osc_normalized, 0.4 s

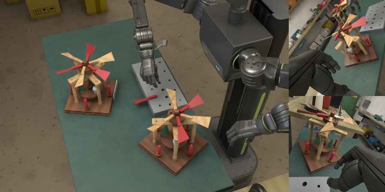R 375 1 164, -27 19 -94, 49 87 4, 13, tips 13 22 104, 12 57 105, 6 36 62, -9 34 56, -18 33 50. L 236 422 262, 0 0 -100, -82 58 0, 36, tips 12 -15 104, 18 -63 105, 3 -64 105, -10 -64 102, -23 -66 92. Base. Camera 739 935 1233, -21 -62 -75, -94 33 -1

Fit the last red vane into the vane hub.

[0.003, -0.107, -0.295, -0.040, -0.044, 0.414, 0.68, 0.000, 0.000, 0.000, 0.000, 0.000, 0.000, 0.000, 0.000, 0.000, 0.000, 0.000, 0.000, 0.000, 0.000, 0.000, 0.002, 0.000, 0.000, 0.000, 0.000, 0.000, 0.11, 0.000, 0.000, 0.000, 0.000, 0.000, 0.000, 0.000, 0.000, 0.000, 0.000, 0.000, 0.000, 0.000, 0.000, 0.000, 0.000, 0.000, 0.000]
